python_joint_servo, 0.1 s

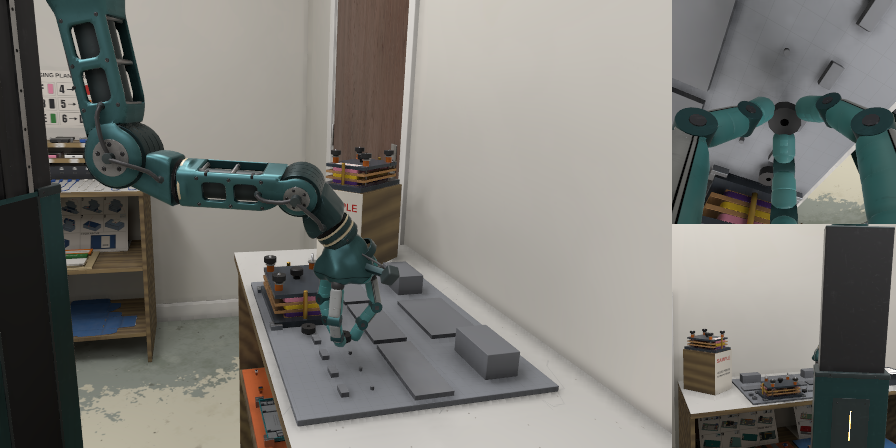R joints -4 3 87 15 -51 157, 458 51 58, 1 0 -100, -92 -38 -1, 20, tips 0 -17 153, 17 10 152, -16 9 152. Torso joints 832. Base. Camera 567 -718 425, -16 96 -24, 98 17 3
arm.servo_j([-0.077, 0.046, 1.511, 0.260, -0.889, 2.732])
arm.gripper.move(0.020)
arm.move_thumb(0.000, -0.017, 0.153)
arm.move_index(0.017, 0.010, 0.152)
arm.move_middle(-0.016, 0.009, 0.152)
torso.move(0.832)
base.move(0.000, 0.000, 0.000)

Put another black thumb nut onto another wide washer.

arm.servo_j([-0.130, 0.034, 1.576, 0.327, -0.977, 2.630])
arm.gripper.move(0.005)
arm.move_thumb(0.000, -0.006, 0.148)
arm.move_index(0.005, 0.003, 0.146)
arm.move_middle(-0.006, 0.003, 0.147)
